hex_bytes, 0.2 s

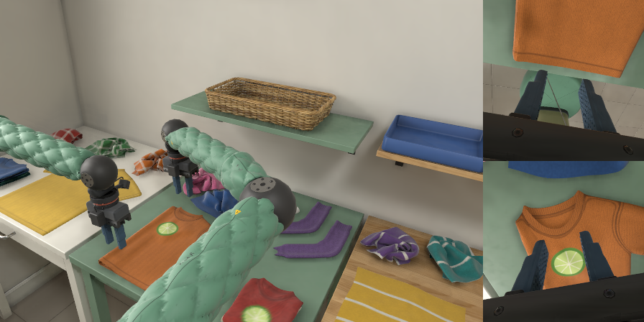R -174 651 1016, 9 99 -5, 86 -10 -50, 39. L -323 652 759, 8 100 -5, 86 -9 -50, 39. Base. Camera 1558, 1 46 89, 100 -3 0

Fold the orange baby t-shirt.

7FA9498328A280B802A5F7FD94B8328878067FEA64800800800
